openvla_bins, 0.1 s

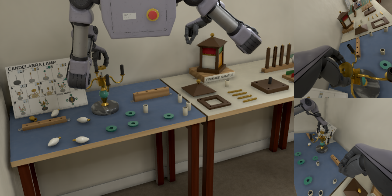R 227 -303 1807, -20 96 18, -77 -27 58, 0, tips 15 41 124, 21 51 125, 5 49 125, -12 41 60, -27 39 55. L -253 -177 1853, 6 91 40, -61 35 -71, 50, tips 15 -14 125, 23 -79 125, 5 -79 125, -12 -42 57, -28 -39 52. Base. Camera 831, -5 -92 -40

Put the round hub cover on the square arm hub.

128 128 128 128 128 128 0 128 128 128 128 128 128 128 128 128 128 128 128 128 128 128 128 132 130 128 127 129 93 128 128 128 128 128 128 128 128 128 128 128 128 128 128 128 128 128 128
